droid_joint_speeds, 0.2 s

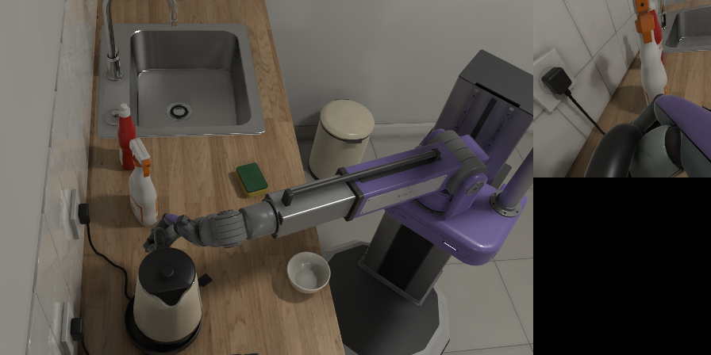R joints 26 97 178 -39 -64 131, 725 -446 1053, 71 -33 -62, -58 -78 -24, 0, tips 13 43 119, 19 51 120, 5 50 122, -13 68 121, -29 70 108. Torso joints 617. Camera 1216 102 2245, -55 -30 -78, -60 79 11

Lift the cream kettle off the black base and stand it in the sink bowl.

[0.00, 0.17, -0.005, -0.02, -0.03, -0.01, 1.00, 0.000, 0.000, 0.000, 0.000, 0.000, 0.000, 0.000, 0.000, 0.000, 0.000, 0.000, 0.000, -0.004, 0.013, 0.002, 0.000]
